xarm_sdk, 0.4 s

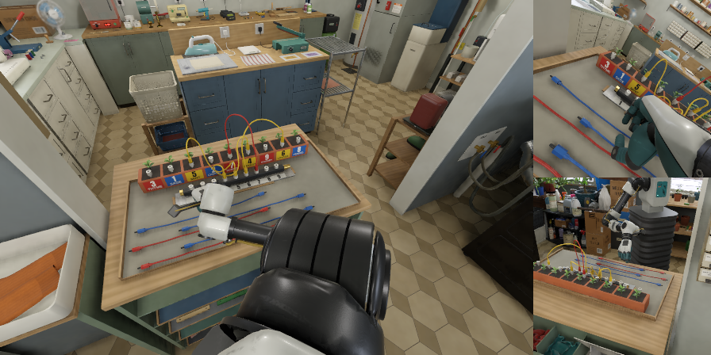R 400 -400 89, 16 5 -99, 78 -61 9, 11, tips 17 29 107, 18 65 108, 7 44 74, -10 40 66, -22 39 59. Base. Head -66 45. Camera 23 -80 704, 28 -64 -71, -92 -40 0
arm.set_servo_cartesian([400.5, -400.4, 89.5, 174.6, -7.8, 52.6])
arm.set_gripper_position(93)
arm.move_thumb(17.4, 28.8, 106.6)
arm.move_index(17.6, 64.9, 107.8)
arm.move_middle(6.5, 43.8, 74.1)
arm.move_ring(-9.9, 40.0, 66.0)
arm.move_little(-21.6, 39.4, 59.4)
base.move(0.0, 0.0, 0.0)
head.move(-66.3, 45.0)

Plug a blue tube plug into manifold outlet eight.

arm.set_servo_cartesian([402.4, -324.3, 64.1, 181.7, -29.3, 43.9])
arm.set_gripper_position(97)
arm.move_thumb(17.4, 28.4, 106.6)
arm.move_index(17.5, 64.7, 107.8)
arm.move_middle(6.5, 43.9, 74.3)
arm.move_ring(-9.9, 40.0, 65.2)
arm.move_little(-21.3, 39.5, 58.9)
